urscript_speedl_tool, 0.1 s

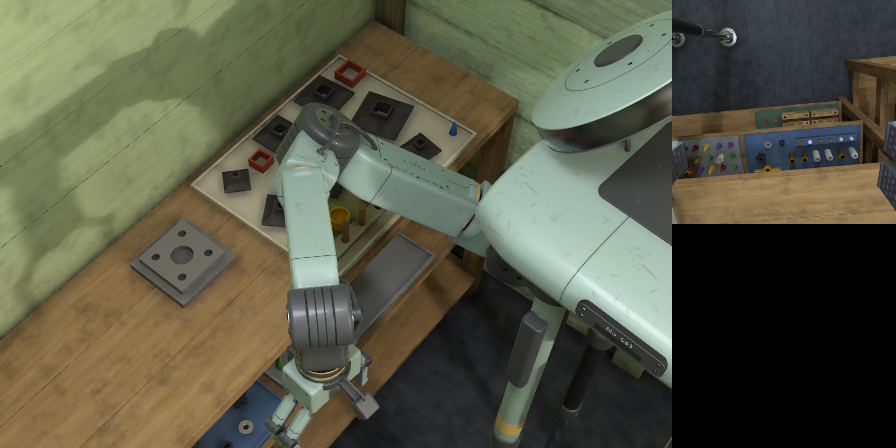R -25 1174 542, 0 100 0, -71 0 -70, 120. Base. Camera 2247, -1 81 58, 100 1 0

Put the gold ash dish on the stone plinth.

speedl(in_tool([-0.011, -0.008, -0.009, 0.00, 0.00, 0.00]), a=5)
rq_move(85)
set_base([0.000, 0.000, 0.00])
